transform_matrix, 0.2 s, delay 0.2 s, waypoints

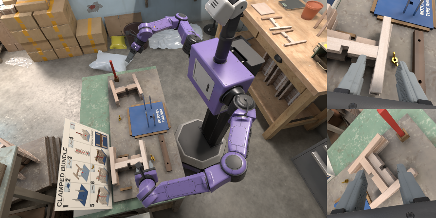R 438 -394 248, 62 0 -79, -49 -78 -39, 51. L 570 269 146, -9 -74 -67, -99 12 1, 50. Base. Camera 567 557 1042, -19 -52 -83, -93 38 -2
right matrix: 0.614 -0.492 0.617 0.438 -0.625 -0.780 0.001 -0.394 0.481 -0.386 -0.787 0.248; gripper: 0.051
left matrix: -0.077 -0.993 -0.094 0.570 -0.666 0.121 -0.736 0.269 0.742 0.006 -0.670 0.146; gripper: 0.050
base: 0.000 0.000 0.000

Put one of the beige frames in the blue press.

right matrix: 0.416 -0.840 0.350 0.438 -0.881 -0.468 -0.077 -0.394 0.228 -0.276 -0.934 0.198
left matrix: -0.076 -0.993 -0.092 0.570 -0.668 0.120 -0.735 0.269 0.740 0.005 -0.672 0.142
